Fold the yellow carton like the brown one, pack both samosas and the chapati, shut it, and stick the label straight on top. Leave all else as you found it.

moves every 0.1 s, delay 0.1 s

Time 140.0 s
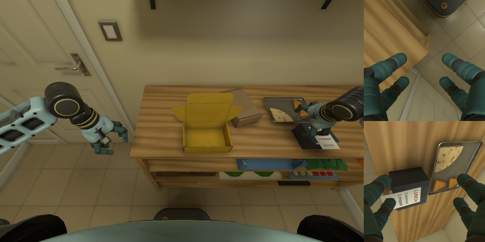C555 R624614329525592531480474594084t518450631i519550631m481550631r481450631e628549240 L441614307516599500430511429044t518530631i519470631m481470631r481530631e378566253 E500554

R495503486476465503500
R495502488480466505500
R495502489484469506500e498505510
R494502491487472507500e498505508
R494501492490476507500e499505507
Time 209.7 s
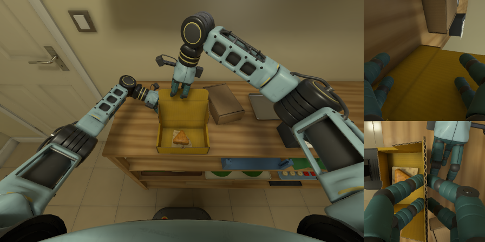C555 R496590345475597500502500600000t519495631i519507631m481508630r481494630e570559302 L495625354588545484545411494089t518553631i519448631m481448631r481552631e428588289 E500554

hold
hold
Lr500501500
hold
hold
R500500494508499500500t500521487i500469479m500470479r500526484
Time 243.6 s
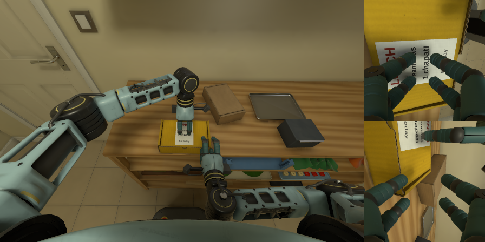C555 R525621308502539592501408539042t518471631i519529631m481529631r481471631e600599259 L503626326500597477498477403015t518514631i519483632m481482632r481514631e437570300 E500554

L499508491
L500507496
L500502498
L499497495
L499493491
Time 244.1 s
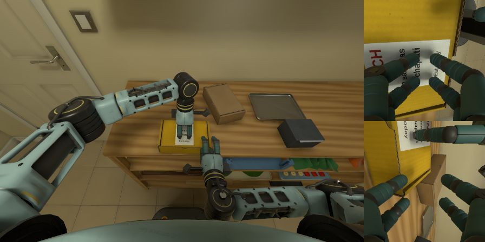C555 R525621308502539592501408539042t518471631i519529631m481529631r481471631e600600258 L503628324499597476498476403013t518514631i519486631m481486631r481514631e436571300 E500554

L499492482
L498494475
L498499474
L498504479
L499507488
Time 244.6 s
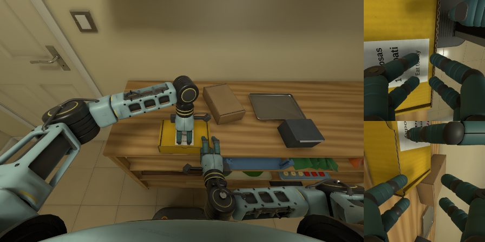C555 R525621308502539592501408539042t518471631i519529631m481529631r481471631e600600259 L503626316500597476498476403013t518514631i519485631m481485631r481514631e432572299 E500554

L500509494
L500507498
hold
hold
hold
R511492513 L494488499i500499501m500498501
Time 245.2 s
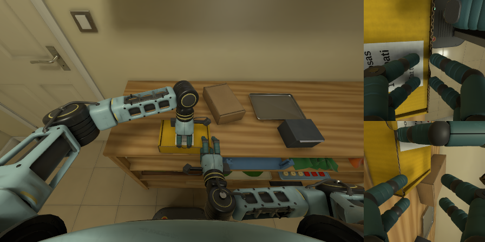C555 R525621308502539592501408539042t518471631i519529631m481529631r481471631e600600259 L503628315499597476498476403012t518514631i519486630m481487631r481514631e432574298 E500554

R524486527e523476507 L485476501
R537484540e533463506 L467469505
R544487544 L451471507
R550490542 L439474509
R553491536 L433476509e451484486
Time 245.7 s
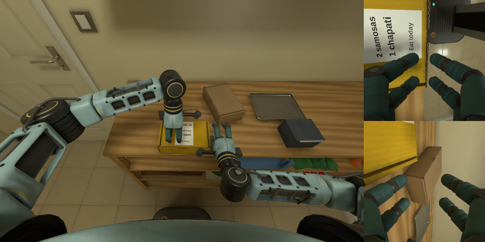C555 R539616324502539592501408539042t518471631i519529631m481529631r481471631e613585259 L488618317500597476498476403013t518514631i519485631m481485631r481514631e419569296 E500554

R554491531 L432477509e451483482
R551492527 L436479508
R536494518 L454484506
R519497509
hold
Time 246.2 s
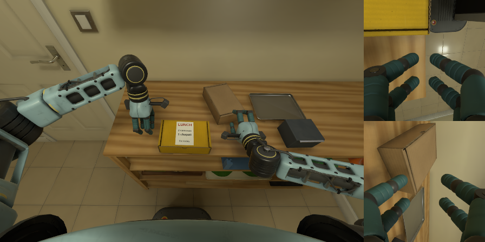C555 R558614335502539592501408539042t518471631i519529631m481529631r481471631e623570252 L466610320500597476498476403013t518514631i519485631m481485631r481514631e403564290 E500554

hold
hold
hold
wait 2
L499500499
R499499498 L499500500
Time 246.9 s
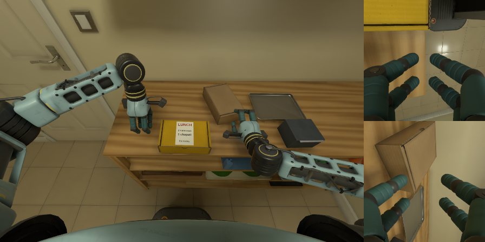C555 R558614335502539592501408539042t518471631i519529631m481529631r481471631e623570252 L465610320500597476498476403013t518514631i519485631m481485631r481514631e403564290 E500554

hold
hold
hold
hold
hold
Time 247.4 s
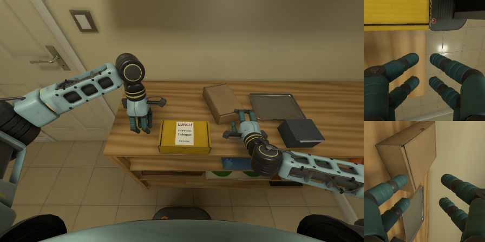C555 R558614334502539592501408539042t518471631i519529631m481529631r481471631e623570252 L465610320500597476498476403013t518514631i519485631m481485631r481514631e403564290 E500554

hold
hold
hold
hold
hold
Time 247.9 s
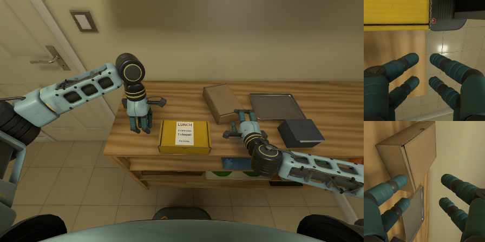C555 R558614334502539592501408539042t518471631i519529631m481529631r481471631e623570252 L465610320500597476498476403013t518514631i519485631m481485631r481514631e403564290 E500554

done
